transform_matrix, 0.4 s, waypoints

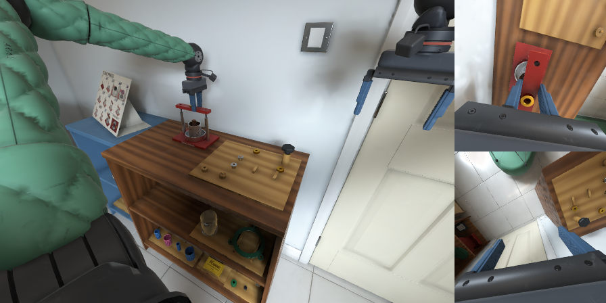R 639 62 1110, 0 0 -100, 0 100 0, 110. L 632 715 975, 0 -1 -100, -97 -23 1, 32. Camera 126 66 1260, 62 57 -54, 68 -74 0
right matrix: -1.000 0.000 -0.002 0.639 0.000 1.000 -0.003 0.062 0.002 -0.003 -1.000 1.110; gripper: 0.110
left matrix: 0.232 -0.973 -0.004 0.632 -0.973 -0.232 -0.006 0.715 0.005 0.005 -1.000 0.975; gripper: 0.032

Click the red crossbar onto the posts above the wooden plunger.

right matrix: -1.000 0.000 -0.003 0.639 0.000 1.000 -0.003 0.062 0.003 -0.003 -1.000 1.110
left matrix: 0.233 -0.972 -0.005 0.631 -0.972 -0.233 -0.005 0.715 0.003 0.006 -1.000 0.965; gripper: 0.022
